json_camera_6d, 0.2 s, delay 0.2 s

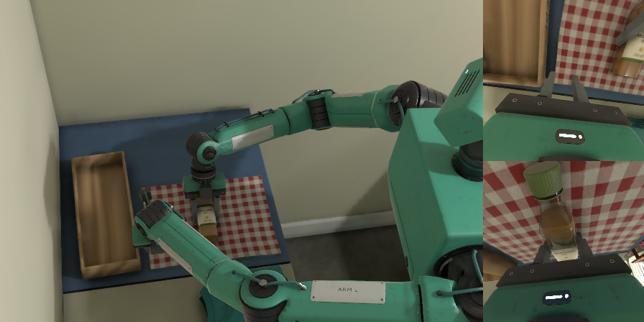R -99 154 1859, 2 90 43, 98 -9 16, 47. L -220 220 1740, -10 41 90, 98 -10 16, 34. Base. Camera 1554, 6 -64 -77
{"right": {"position": [-0.099, 0.154, 1.859], "rotation": [-0.181, -0.420, 0.889, 0.983, -0.092, 0.156], "gripper": 0.047}, "left": {"position": [-0.220, 0.220, 1.740], "rotation": [-0.151, -0.905, 0.396, 0.983, -0.096, 0.156], "gripper": 0.034}, "base": [0.000, 0.000, 0.000]}

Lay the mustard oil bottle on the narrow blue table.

{"right": {"position": [-0.099, 0.156, 1.861], "rotation": [-0.178, -0.425, 0.888, 0.984, -0.097, 0.151], "gripper": 0.074}, "left": {"position": [-0.221, 0.219, 1.739], "rotation": [-0.151, -0.905, 0.397, 0.983, -0.096, 0.155], "gripper": 0.034}, "base": [0.000, 0.000, 0.001]}
